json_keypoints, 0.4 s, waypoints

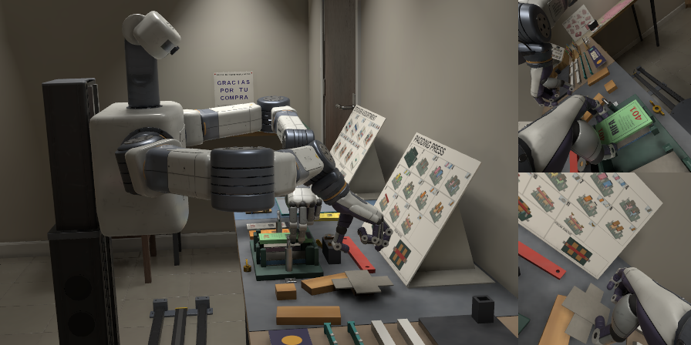R 497 -216 888, 0 1 -100, 100 0 0, 34, tips 15 13 109, 15 81 111, 6 43 74, -10 40 66, -21 39 59. L 380 -47 880, -5 0 -100, -1 100 0, 45, tips 14 -16 124, 23 -76 125, 6 -76 125, -10 -43 56, -22 -42 51. Base. Camera 213 -1449 1328, 6 98 -21, 100 -7 -3
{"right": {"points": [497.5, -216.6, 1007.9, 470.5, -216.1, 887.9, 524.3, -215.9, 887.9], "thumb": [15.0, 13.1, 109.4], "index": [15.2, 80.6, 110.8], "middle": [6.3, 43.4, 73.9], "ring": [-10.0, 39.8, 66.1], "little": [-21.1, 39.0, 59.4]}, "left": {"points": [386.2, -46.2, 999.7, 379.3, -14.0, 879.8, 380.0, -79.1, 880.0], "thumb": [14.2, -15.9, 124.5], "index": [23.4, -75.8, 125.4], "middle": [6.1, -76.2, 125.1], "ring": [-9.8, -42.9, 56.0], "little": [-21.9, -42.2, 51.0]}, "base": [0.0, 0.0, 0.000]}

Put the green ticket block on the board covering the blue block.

{"right": {"points": [498.1, -216.8, 1007.2, 471.1, -216.3, 887.3, 524.8, -216.1, 887.2], "thumb": [15.2, 13.4, 109.0], "index": [15.2, 80.7, 110.8], "middle": [6.3, 43.4, 74.0], "ring": [-10.1, 39.8, 66.1], "little": [-21.6, 38.9, 59.5]}, "left": {"points": [388.8, -46.1, 985.6, 379.2, -21.3, 865.9, 380.0, -71.9, 866.0], "thumb": [15.0, -32.0, 122.2], "index": [23.4, -67.7, 124.1], "middle": [5.6, -68.9, 123.8], "ring": [-10.0, -43.2, 56.0], "little": [-21.2, -41.4, 51.6]}}
